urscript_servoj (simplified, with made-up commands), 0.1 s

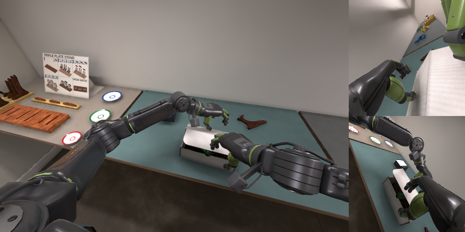R joints 82 46 -85 138 42 -65 60, 396 -37 190, 20 13 -97, 75 62 24, 54, tips 15 12 124, 24 81 125, 6 81 126, -10 40 66, -22 39 59. L joints 61 26 -58 87 75 -46 -15, 575 -15 157, 19 -32 -93, -46 80 -38, 54, tips 15 -13 124, 23 -82 126, 6 -81 125, -10 -40 66, -21 -39 59. Torso joints 464. Base. Camera 104 27 591, 71 24 -66, 32 -95 0
right: servoj([1.4238, 0.7981, -1.4847, 2.4042, 0.7293, -1.1333, 1.0517])
right: rq_move(111)
right: set_thumb([0.015, 0.012, 0.124])
right: set_index([0.024, 0.081, 0.125])
right: set_middle([0.006, 0.081, 0.126])
right: set_ring([-0.010, 0.040, 0.066])
right: set_little([-0.022, 0.039, 0.059])
left: servoj([1.0565, 0.4621, -1.0173, 1.5130, 1.3024, -0.8050, -0.2604])
left: rq_move(113)
left: set_thumb([0.015, -0.013, 0.124])
left: set_index([0.023, -0.082, 0.126])
left: set_middle([0.006, -0.081, 0.125])
left: set_ring([-0.010, -0.040, 0.066])
left: set_little([-0.021, -0.039, 0.059])
set_torso([0.464])
set_base([0.000, 0.000, 0.0000])

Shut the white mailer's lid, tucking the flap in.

right: servoj([1.4211, 0.7366, -1.5274, 2.3779, 0.7917, -1.1288, 1.0151])
right: rq_move(112)
right: set_thumb([0.015, 0.012, 0.125])
right: set_little([-0.021, 0.039, 0.059])
left: servoj([1.0517, 0.4632, -1.0186, 1.5148, 1.3000, -0.8031, -0.2561])
left: rq_move(98)
left: set_thumb([0.019, -0.008, 0.125])
left: set_index([0.023, -0.081, 0.126])
left: set_ring([-0.010, -0.040, 0.067])
left: set_little([-0.021, -0.040, 0.059])
set_base([0.000, 0.000, 0.0003])
